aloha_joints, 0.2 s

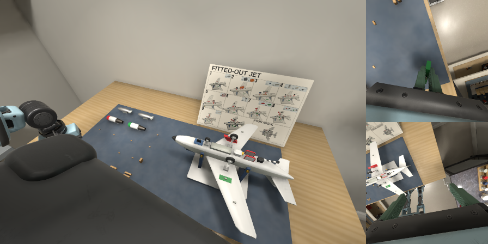R joints 142 55 -83 103 -65 115 -126, 421 -303 412, 0 0 -100, 0 -100 0, 110. L joints 102 114 -105 118 82 -66 -112, 228 574 51, 0 1 -100, -89 46 0, 9. Torso joints 437. Base. Head 29 46. Camera 167 39 549, 61 33 -72, 48 -88 0
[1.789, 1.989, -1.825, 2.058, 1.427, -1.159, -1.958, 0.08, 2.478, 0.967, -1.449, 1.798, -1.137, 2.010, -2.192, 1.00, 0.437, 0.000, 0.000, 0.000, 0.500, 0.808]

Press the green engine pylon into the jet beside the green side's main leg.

[1.829, 1.955, -1.773, 2.154, 1.424, -1.256, -1.810, 0.00, 2.476, 0.967, -1.450, 1.798, -1.138, 2.008, -2.193, 1.00, 0.438, 0.000, 0.000, 0.000, 0.499, 0.806]
